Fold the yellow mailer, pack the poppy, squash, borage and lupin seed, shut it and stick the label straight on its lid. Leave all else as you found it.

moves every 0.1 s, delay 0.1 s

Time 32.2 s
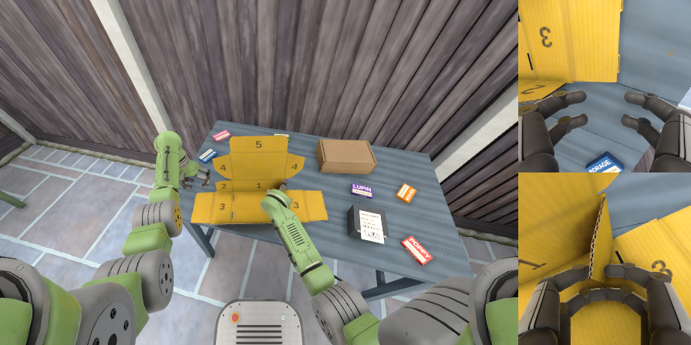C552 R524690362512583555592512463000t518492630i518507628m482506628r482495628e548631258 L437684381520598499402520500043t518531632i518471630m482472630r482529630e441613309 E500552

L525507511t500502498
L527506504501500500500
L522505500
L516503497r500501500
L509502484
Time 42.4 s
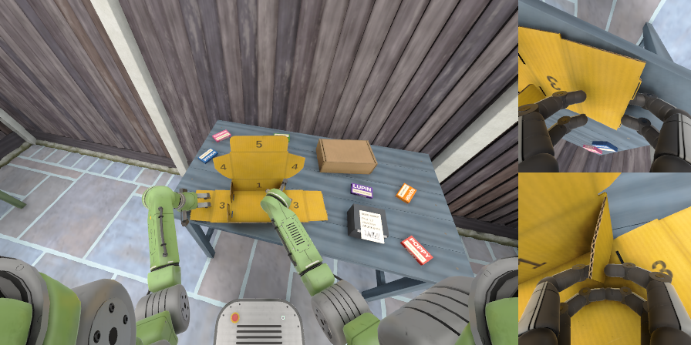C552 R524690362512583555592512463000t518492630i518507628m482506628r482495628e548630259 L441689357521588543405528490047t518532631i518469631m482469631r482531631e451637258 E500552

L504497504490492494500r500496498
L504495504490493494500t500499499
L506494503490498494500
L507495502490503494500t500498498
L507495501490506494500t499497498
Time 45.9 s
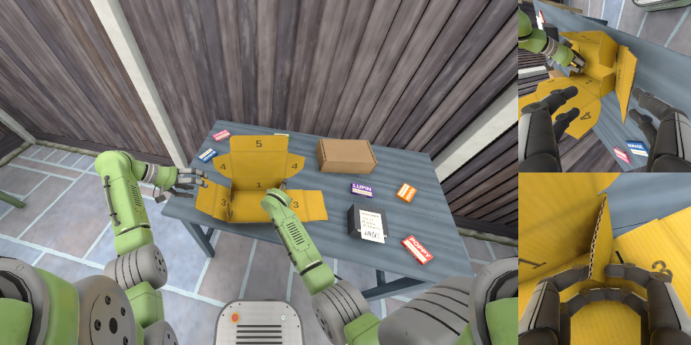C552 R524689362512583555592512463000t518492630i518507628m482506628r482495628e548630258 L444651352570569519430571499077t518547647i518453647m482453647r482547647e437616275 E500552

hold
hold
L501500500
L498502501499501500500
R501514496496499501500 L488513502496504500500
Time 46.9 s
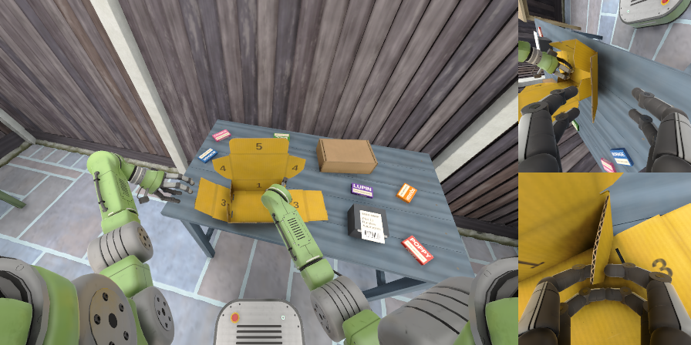C552 R524690361510587547592510462000t518492630i518507628m482506628r482495628e547628261 L429663352571570502430571499077t518547647i518453647m482453647r482547647e426612288 E500552

R501514494494499501500 L500529499
L503525500
L517512500
L533497499499498500500t500501500i500499500m500499500r500502500
L537487495496493500500e523508481
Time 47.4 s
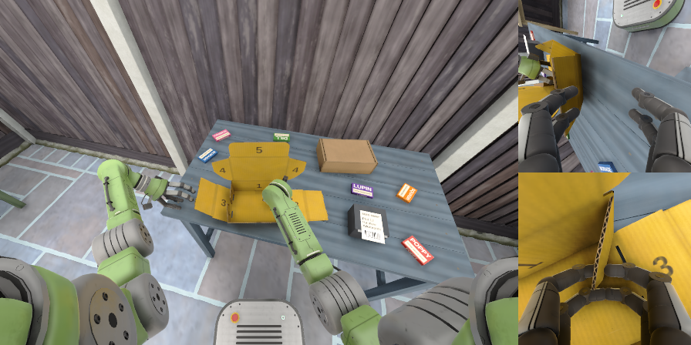C552 R524690361509590543592509462000t519492631i518507628m482506628r482495628e547627262 L433674352571571501429571499077t518547647i518453647m482453647r482547647e430618286 E500552

L532485491492487499500e521508478
Re500505499 L528488489491486498500i500499500e518506478
L527492489492488497500
L526494489493490497500i500498500
L526494489493490497500
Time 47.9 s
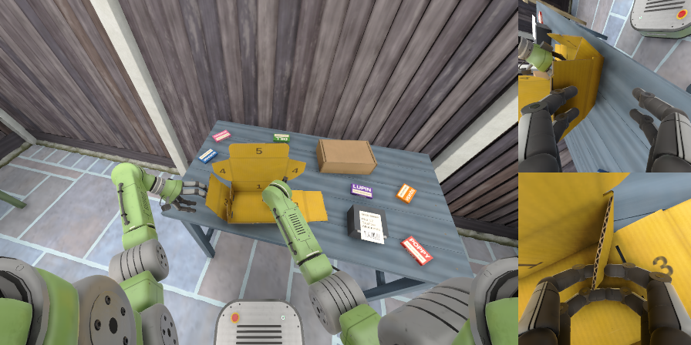C552 R523691361509590543592510462000t519492631i518507628m482506628r482495628e547629263 L448669348572570506433571476079t518548647i518453647m482452647r482548647e439622275 E500552

L526497489493491496500
L527499489493491495500
L527500489494491495500
L526501488494491496500
L523505487494491495500
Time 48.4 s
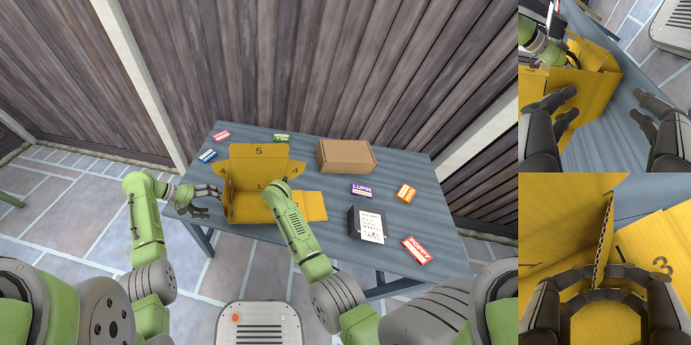C552 R523691361508590543592510462000t519492631i518507628m482506628r482495628e546629263 L461668343575566511444571457079t518548647i518452647m482452647r482548647e446624264 E500552

L520509487495491495500
L518511486496492495500
L518510487496492495500i500500499
L520508493497495496500
L522505501i500502500
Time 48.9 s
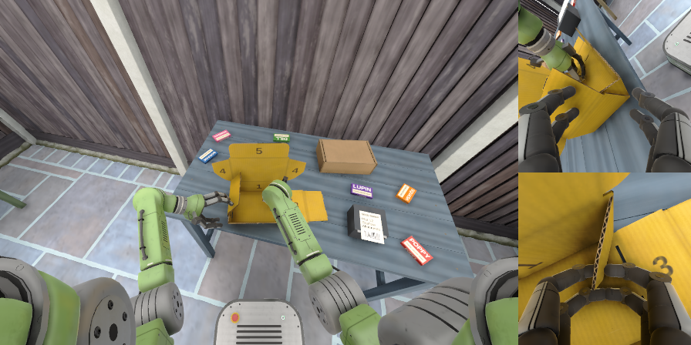C552 R523691361509590543592510462000t519492631i518507628m482506628r482495628e547629263 L471672336578560517458571443081t518548647i518450646m482452647r482548647e451627254 E500552

L517502509
L511502513
L506502517
L504501518499500502500t500500499i500501501m500502500r500499500
L504503513496500507500t500495500i500508500m500508500r500493500
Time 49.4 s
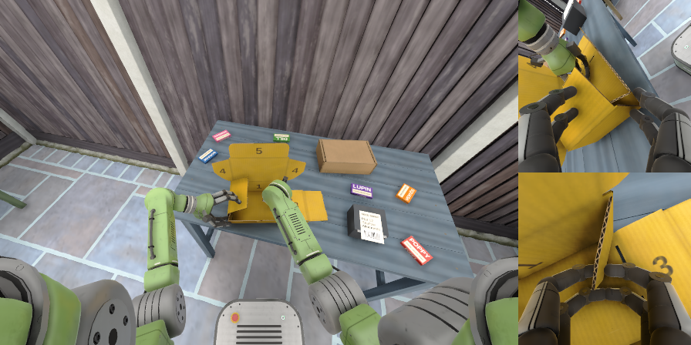C552 R523691361508590543592510462000t519492631i518507628m482506628r482495628e546629263 L477673342578560517459571443080t518549647i518452646m482451647r482548647e451628259 E500552

L505504507493500513500t500488499i500518499m500518499r500483499
L506505503492499517500t500480498i500528496m500529497r500471496
L507505503492498518500t500486499i500517498m500522498r500480498
L508505502493498517500t500497500i500501500m500507500r500491499
L508505502494499517500t500504501i500487502m500492501r500499500
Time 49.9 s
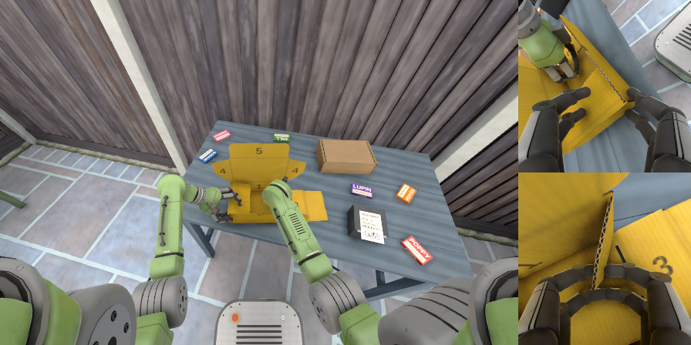C552 R524691361509590543592509462000t519492631i518507628m482506628r482495628e547629263 L479675344561579510444551435046t519538646i518476644m482467646r482538646e453625262 E500552

L508508501494499518500
L508510500494499518500m500495500r500501500
L505511499496499514500m500502500
L503511498498499511500
L501510497499500510500
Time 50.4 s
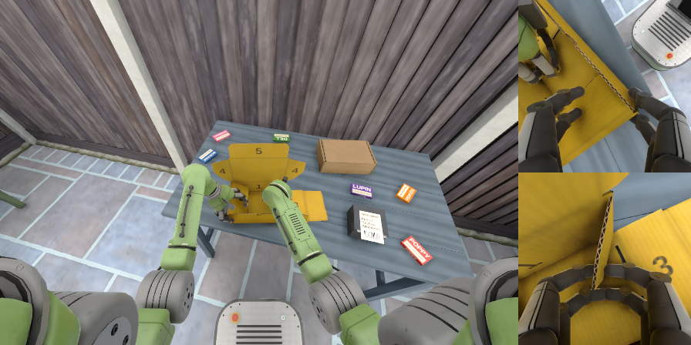C552 R523691361508590543592510462000t519492631i518507628m482506628r482495628e546629263 L481679344537593504434529431062t519541647i518463646m482457646r482540646e455624264 E500552

L500509498499500509500
L500510498499500509500t500496499i500503499m500509499r500495500
L500510498500500509500i500504498r500495500
L499508496501500508500
L497507495502500506500t500498499i500503498r500497499
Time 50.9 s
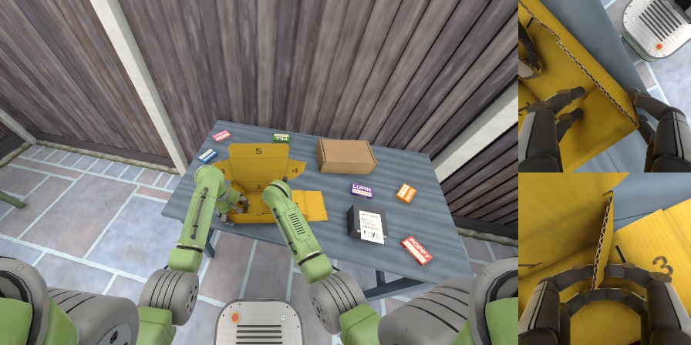C552 R523691361508590543592510462000t519492631i518507628m482506628r482495628e546629263 L481684343521598504430518431056t519538646i518465645m482461646r482536646e457625264 E500552

L496506495502500505500t500497499i500503498m500507499r500496499
L496506495503501505500t500497499i500504499m500509499r500496499
L496506495503501506500t500496499i500504498m500510498r500495498
L496506495503500505500t500496499i500504498m500511498r500495498
L497507497501500503500t500496498i500505498m500510497r500495498
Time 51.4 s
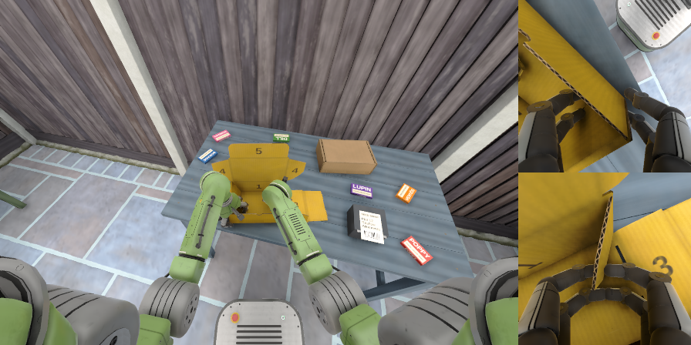C552 R523691361508590543592510462000t519492631i518507628m482506628r482495628e546629263 L478687340512599509428515433047t519534645i518471642m482465645r482530644e457627259 E500552

L498507499t500496498i500505498m500510497r500495498
Lt500497498i500505498m500512497r500495498
L498504499t500497498i500505497m500513496r500495497
Lt500497498i500504497m500514496r500495497
Lt500496498i500504498m500515496r500495498
